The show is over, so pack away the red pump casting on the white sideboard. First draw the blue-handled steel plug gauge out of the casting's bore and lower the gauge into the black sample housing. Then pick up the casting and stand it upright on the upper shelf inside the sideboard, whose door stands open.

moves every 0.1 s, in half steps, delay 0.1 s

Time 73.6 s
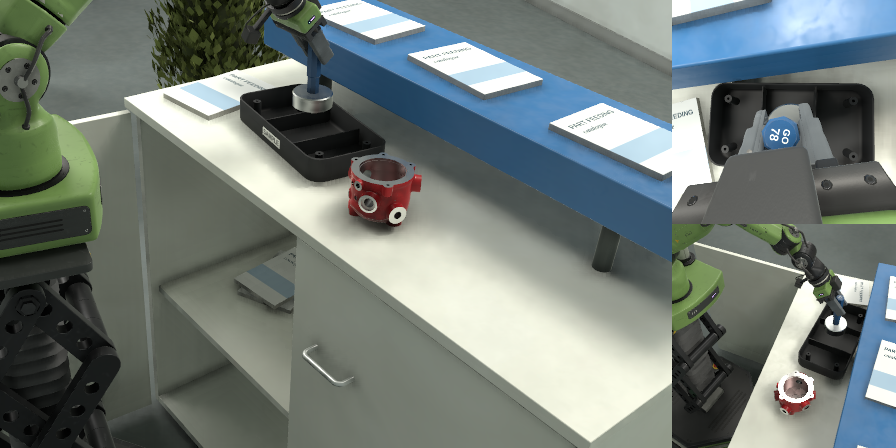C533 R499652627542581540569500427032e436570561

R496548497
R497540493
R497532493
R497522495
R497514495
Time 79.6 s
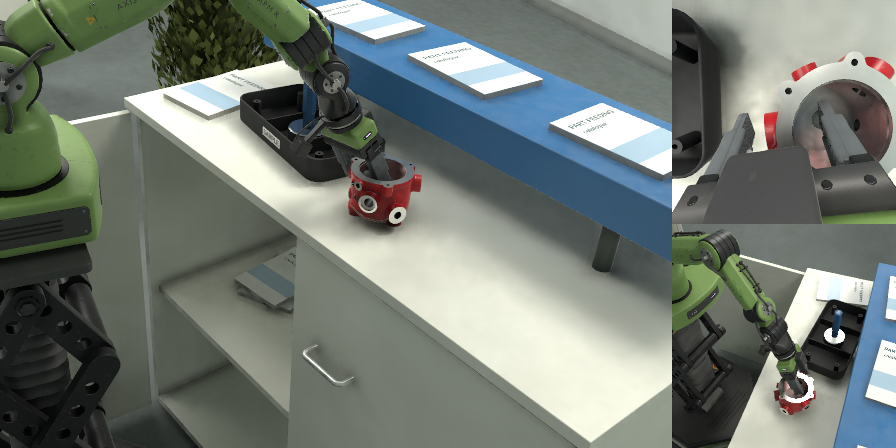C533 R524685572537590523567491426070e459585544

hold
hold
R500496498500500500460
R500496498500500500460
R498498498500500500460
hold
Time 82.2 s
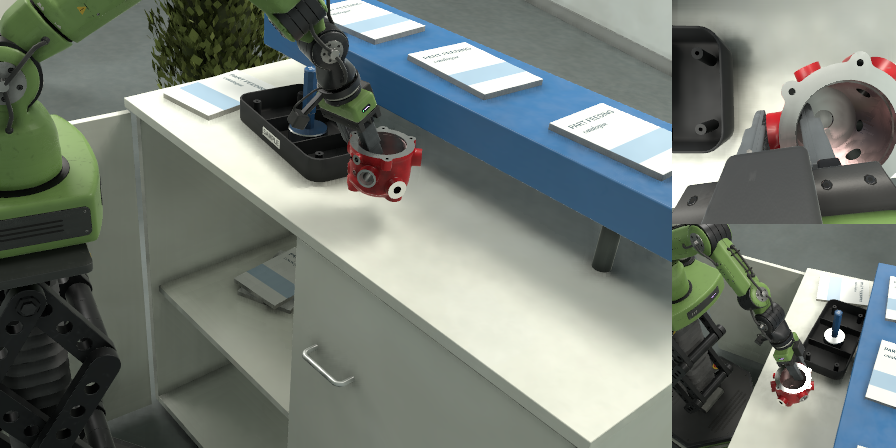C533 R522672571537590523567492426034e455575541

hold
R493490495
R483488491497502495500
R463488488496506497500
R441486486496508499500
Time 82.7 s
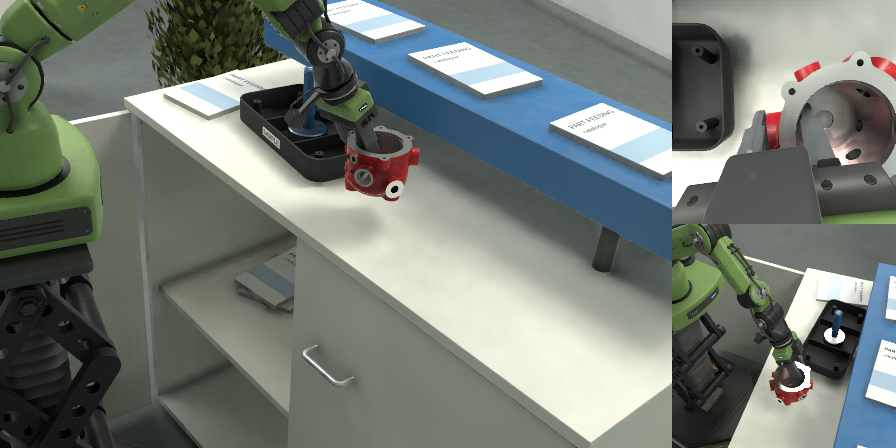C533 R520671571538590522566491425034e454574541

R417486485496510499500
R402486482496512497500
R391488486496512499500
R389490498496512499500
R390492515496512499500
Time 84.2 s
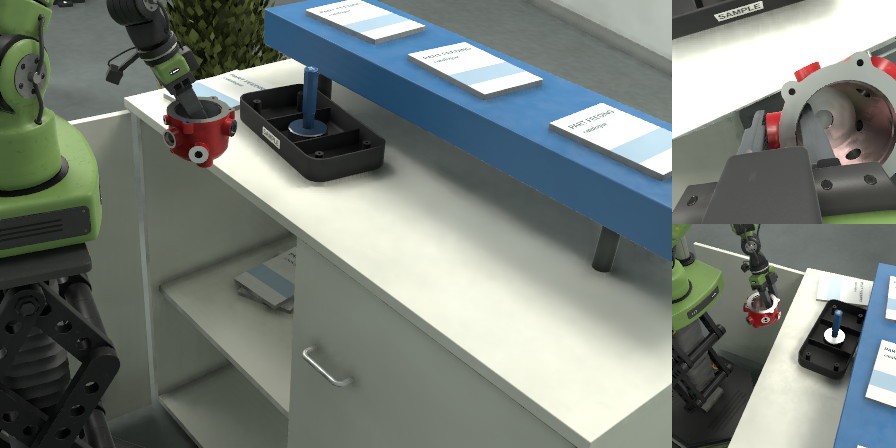C533 R445670591541591509542490410034e412557563

R401494547498508498500
R408496542496506499500
R419494537498506500500
R439494527
R459494516498502498500
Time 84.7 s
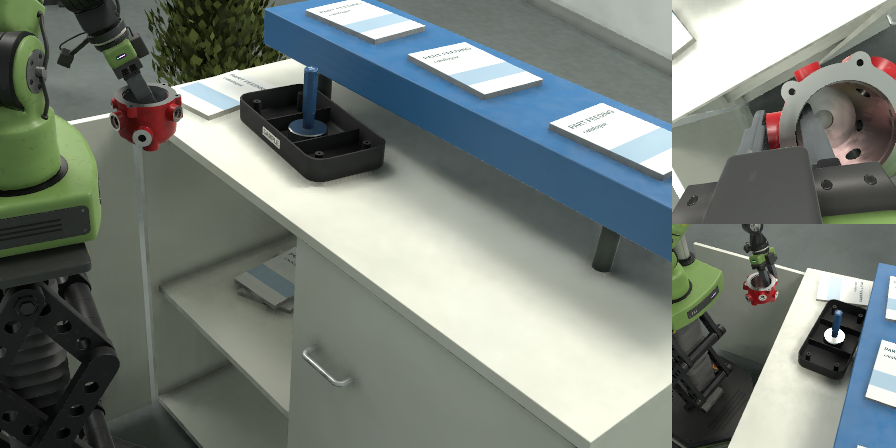C533 R422671604542591506535490407034e398561571

R477492506
hold
R497492495496500499500
hold
hold
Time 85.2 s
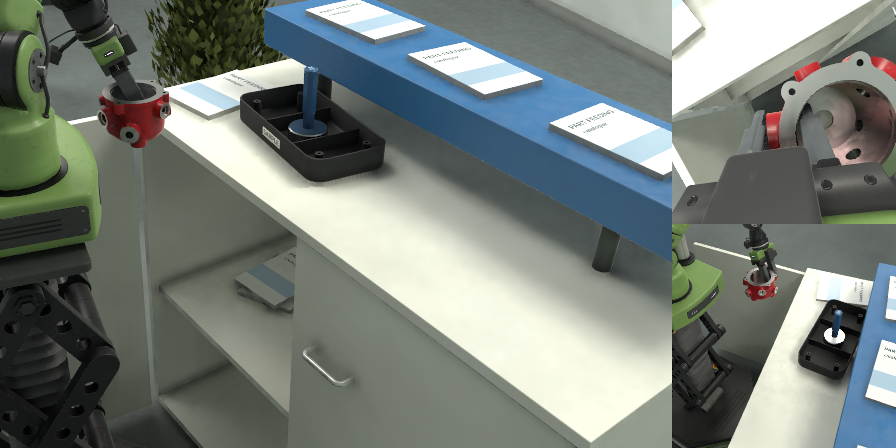C533 R418671606542591506535490407034e394562572

R499494496
R499498496e499504496
R499506496e497512495
R499516496e497522495
R499524496e497528495
R499532496e497538495
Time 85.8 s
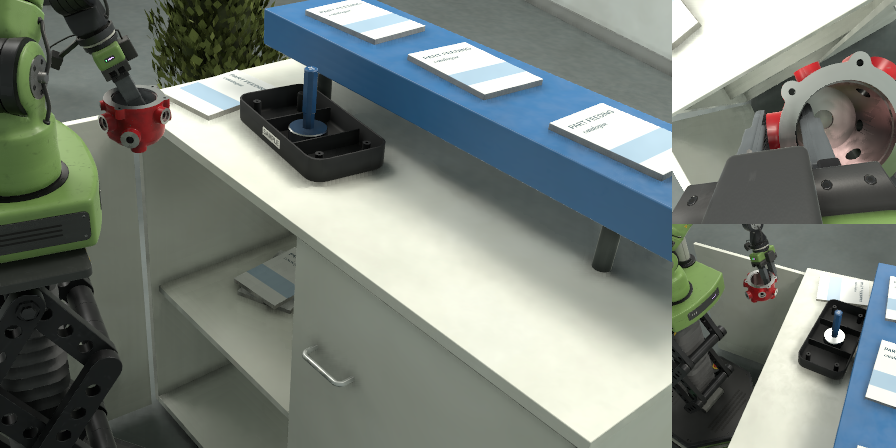C533 R418674606542591506535490407034e394565573

R499538496e497544495
R499544496e498548500
R499550496e497550504
R499546496e498548502
R499540496e496544499
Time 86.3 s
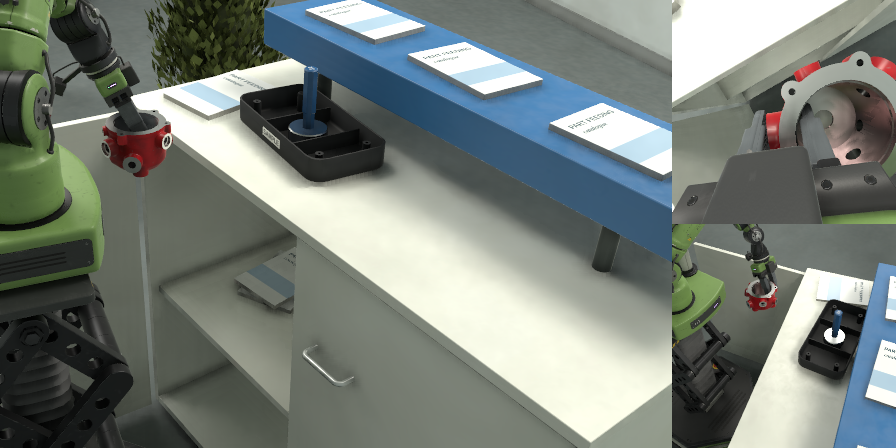C533 R418688606542591506535490407034e394578573

R499536494e496540497
R497536495e496540497
R499536496e498540498
R499534496496500499500e499540496
R499534496e497540495
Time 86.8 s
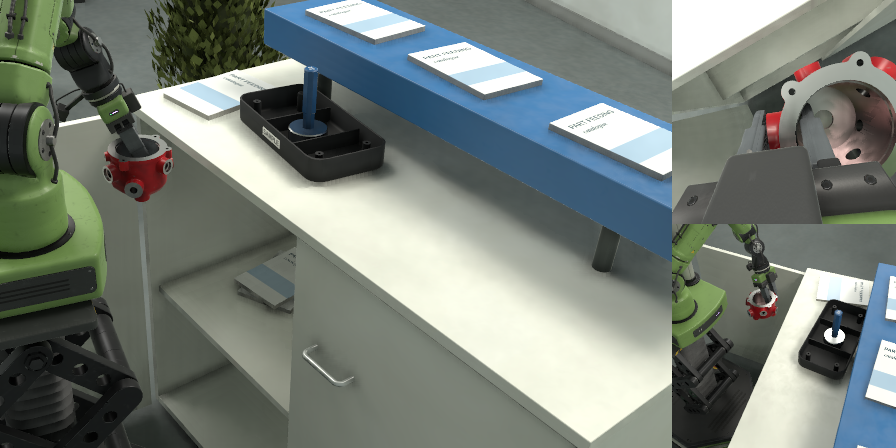C533 R418700606542591506535490407034e394590574

R499536496e496542497
R499538496e496544499
R499538496e498544500
R499536496e496542497
R499536496e496542497
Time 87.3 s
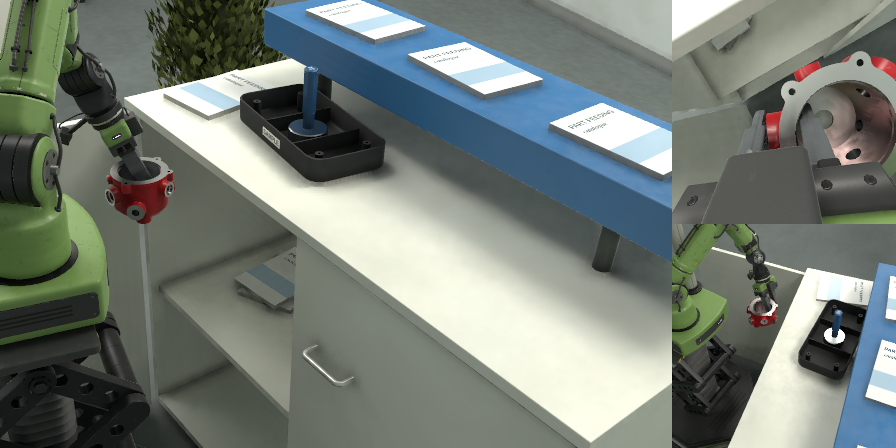C533 R418712605541591506535490407034e394602573

R499536496e496542497
R499538496e496544499
R499538496e496542497
R497540495e498546500
R499538496e498544498
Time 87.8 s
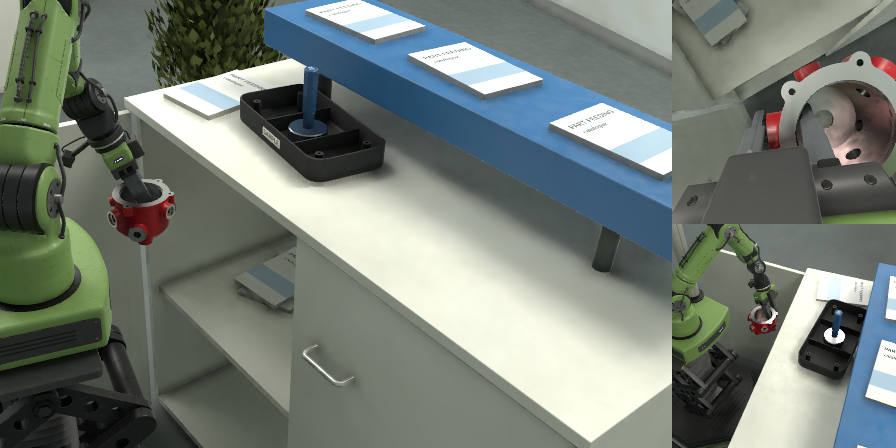C533 R418724605541591506535490407034e394614573

R499536496e496544497
R498538498e496544497
R498540498e496546499
R498540498e496544499
R499536496e496542497
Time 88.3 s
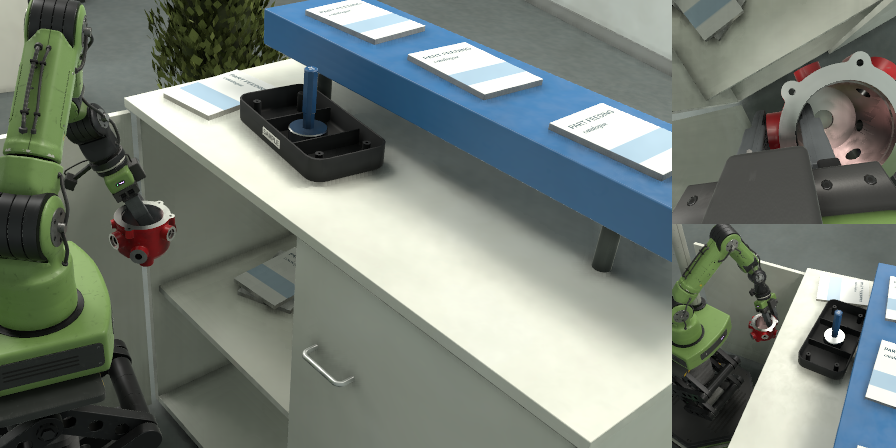C533 R418736605541591506535490407034e394626573

R499532496e497540495
R499526496e497536491
R499520496e497530491
R499512496e498522500
R499504496e497512504
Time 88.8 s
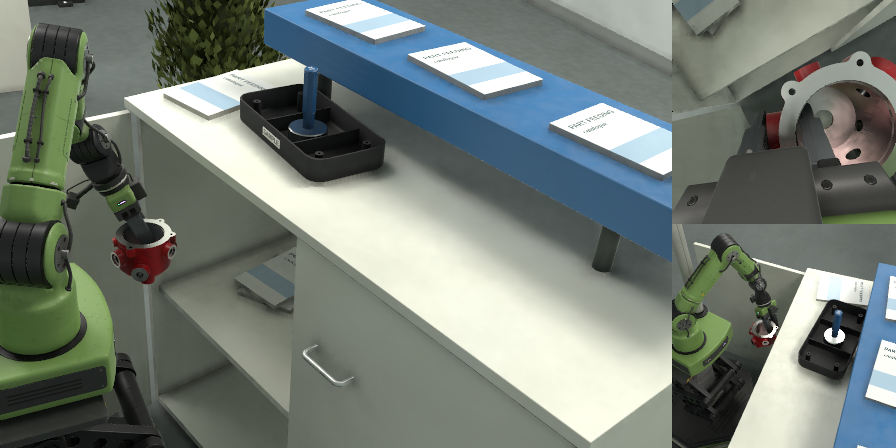C533 R418746605541591506535490407034e394637572

Re497506504
hold
hold
hold
R505502497
R511516496499500496500
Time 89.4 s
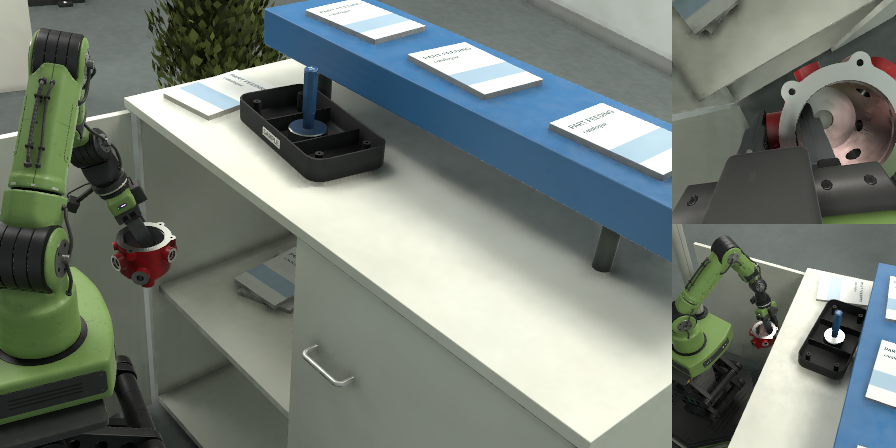C533 R418747605541591506535490407034e394638572

R521538493499498494500
R530556491499498492500
R542574489499498492500
R548586490500498490500
R553592488500498490500
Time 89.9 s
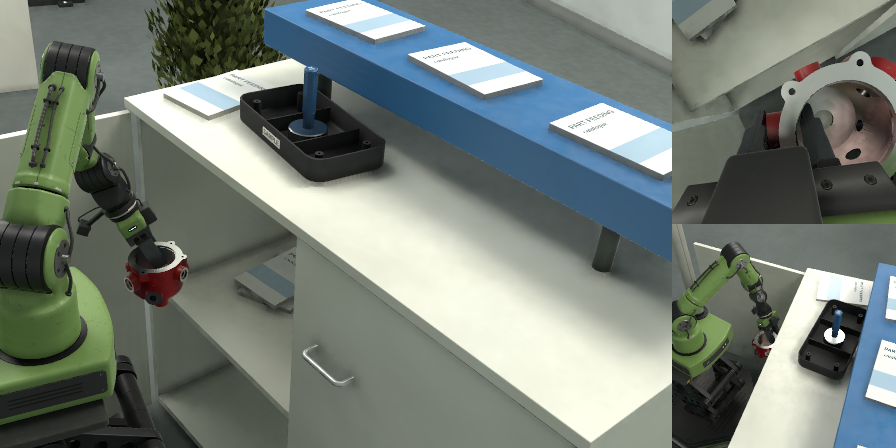C533 R425761605545589509536491407034e397648581

R552592490500498488500
R560586494500498488500
R565578500500498490500
R576568508499498492500
R583558515499498494500
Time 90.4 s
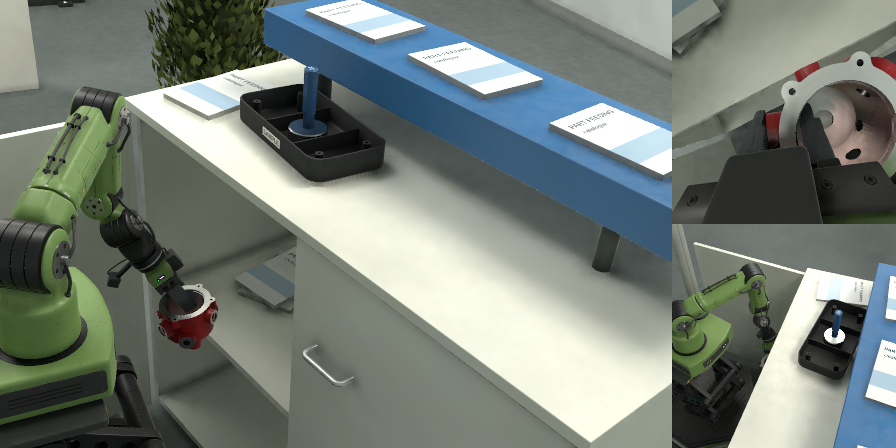C533 R440786604552584513538491408034e404674593

R589542525497498493500
R592528531497498493500
R593514539
R593504539498498498500
R592500543498496498500
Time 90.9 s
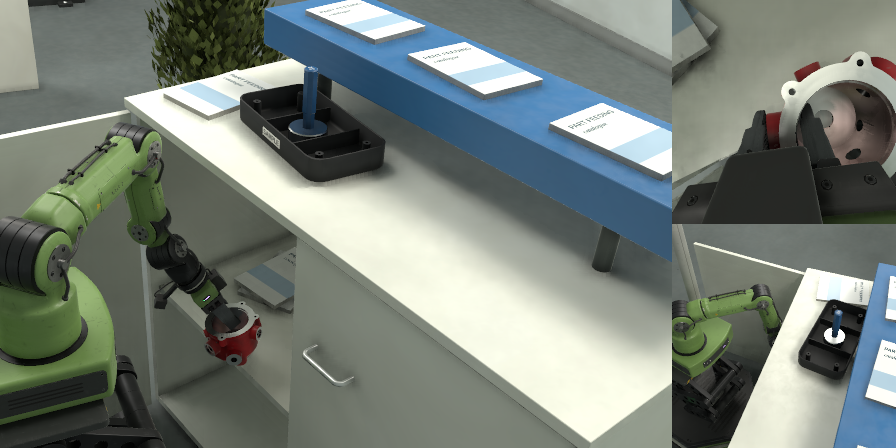C533 R463799611554583515539491408034e418689592

R593500541496498497500
R579506539493498503500
R564512533492498511500
R539518523490498515500
R518518511489500516500
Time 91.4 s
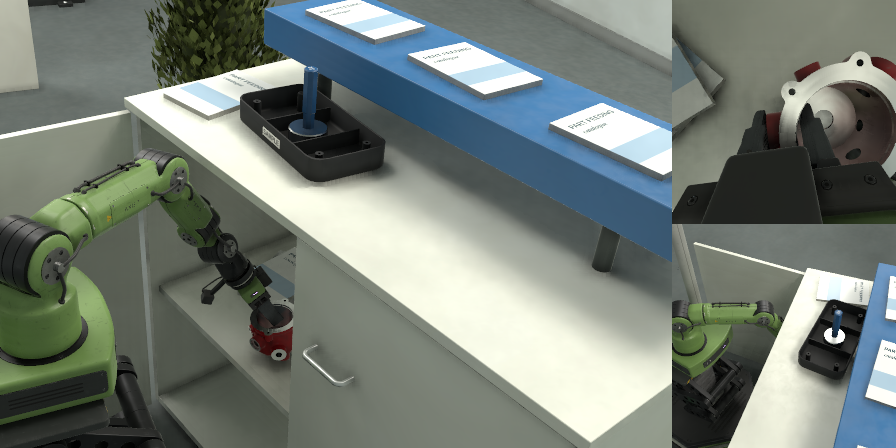C533 R484804621550586514541491409034e430700587

R503514505492500513500
R502508500495500505500
R500506500496498501500
R498504500
R498498498496500497500
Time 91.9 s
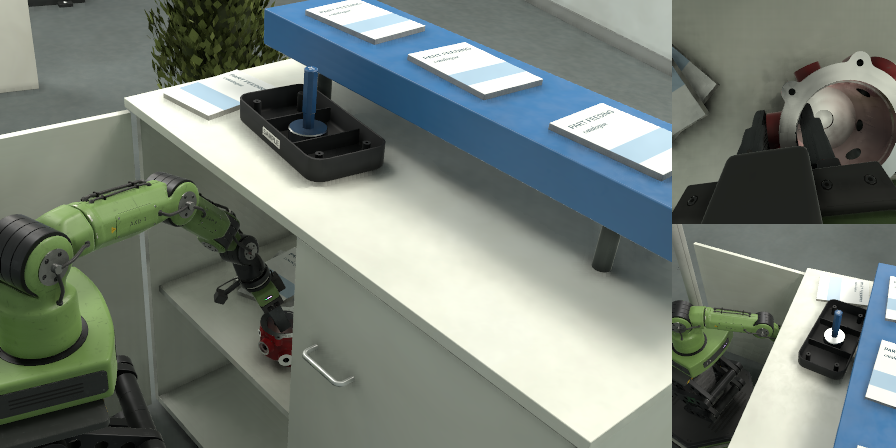C533 R486810623540591510543491410034e434709584

hold
hold
R498490498
hold
hold
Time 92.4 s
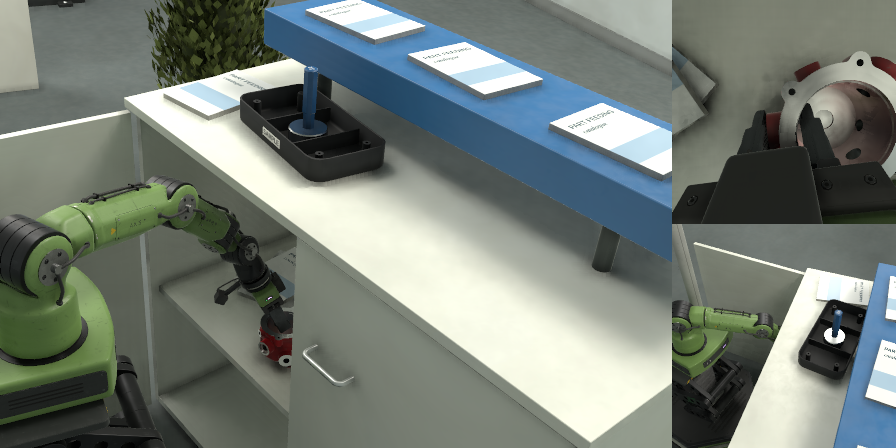C533 R486811623540591509543490410034e433710584

hold
R498490498
hold
hold
hold
R498490498496500497532
R500496498500500500500
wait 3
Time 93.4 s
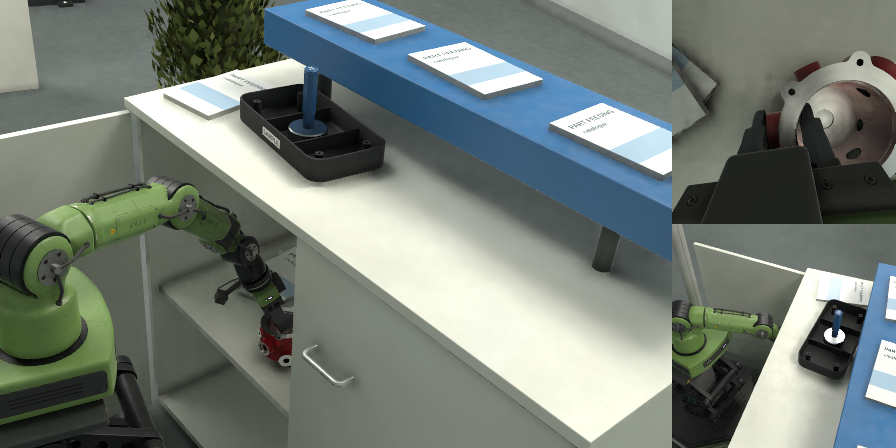C533 R487811624540591510543491410036e434710584

hold
hold
R497496495500500498500
R497492495503500494500
R494480497506500489500
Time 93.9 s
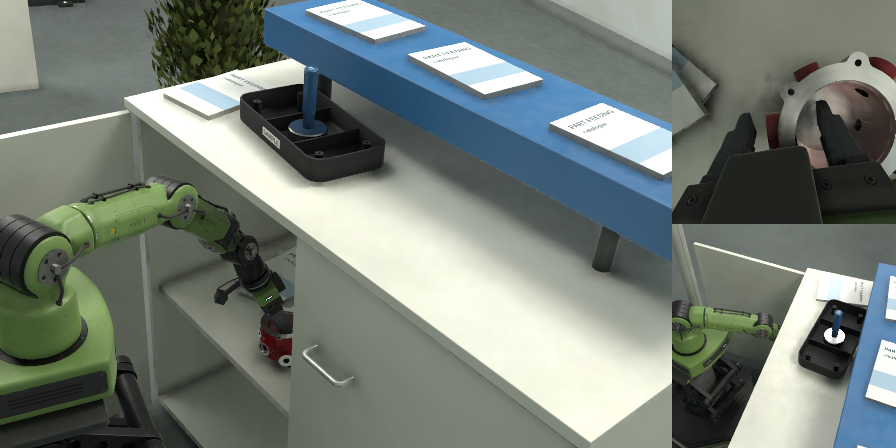C533 R486810623541591509543490410066e433710584

R491466494509500483500
R485450492511500480500
R484440489512500474500
R469442481510500477500
R449456465506500487500
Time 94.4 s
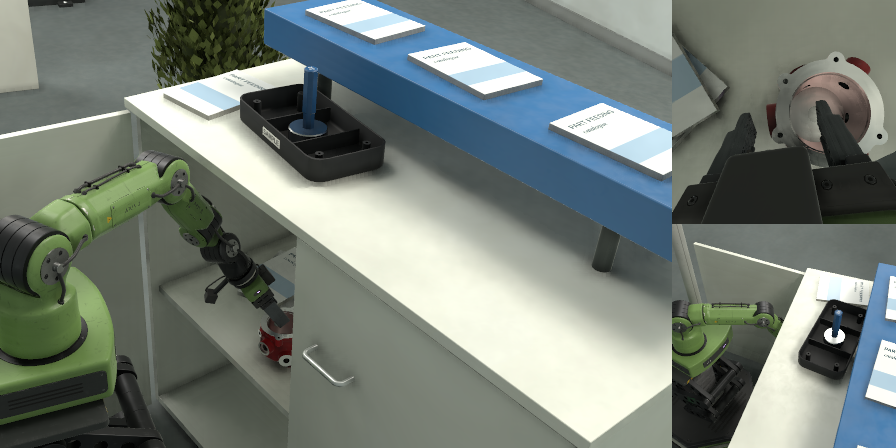C533 R484801622555582517541491409066e428698588

R431472450
R420486442497500504500
R420494442494500509500
R429496448494502509500
R448496461497502508500
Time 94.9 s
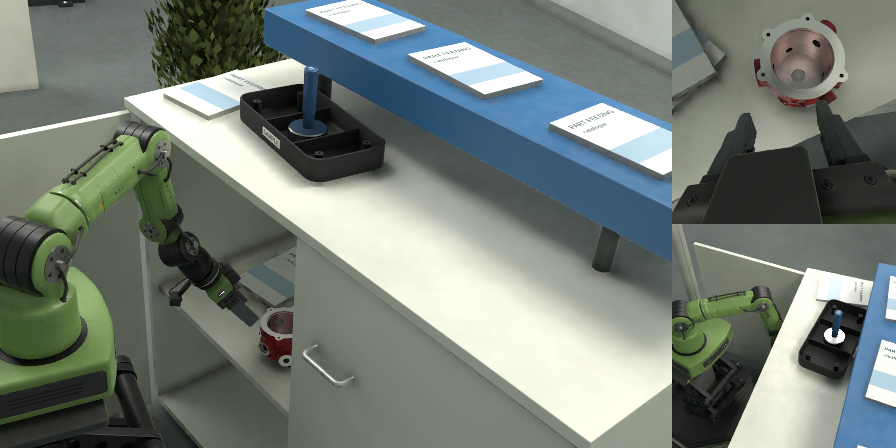C533 R466794610557580518542491409066e420686591

R466498474
R482498485498500502500
hold
hold
hold
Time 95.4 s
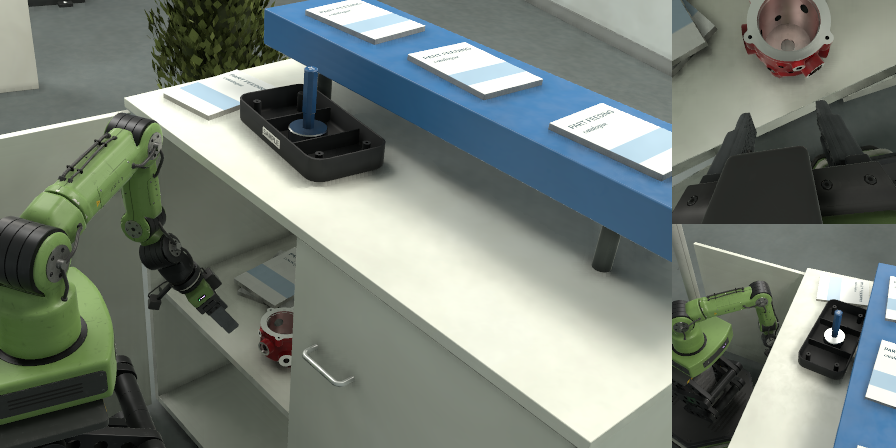C533 R458794605554582517541491409066e417683591

hold
hold
hold
hold
hold
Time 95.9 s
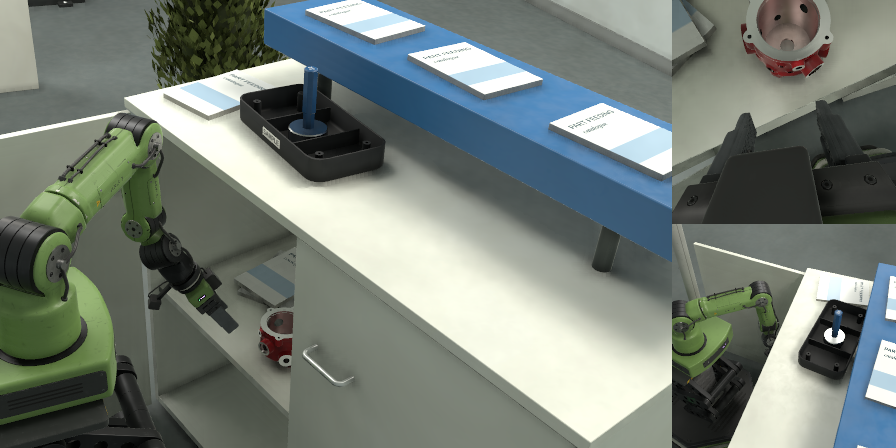C533 R458794605554582516541491409066e417683591

hold
hold
hold
hold
hold
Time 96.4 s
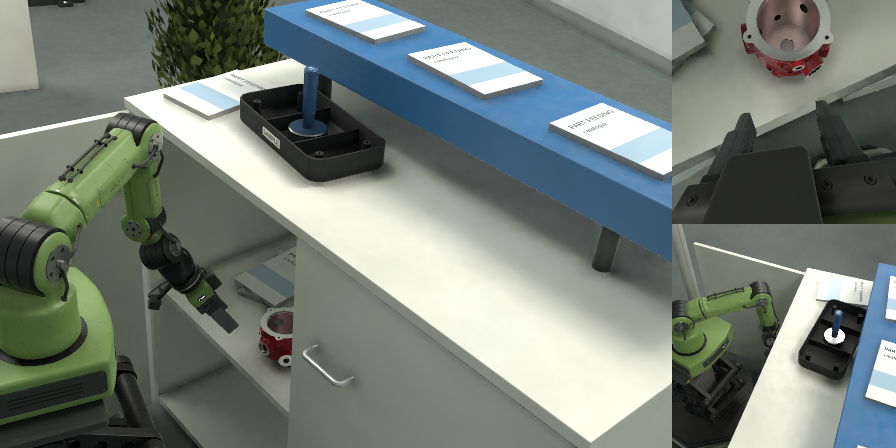C533 R458794605554583516541491409066e417683591

done
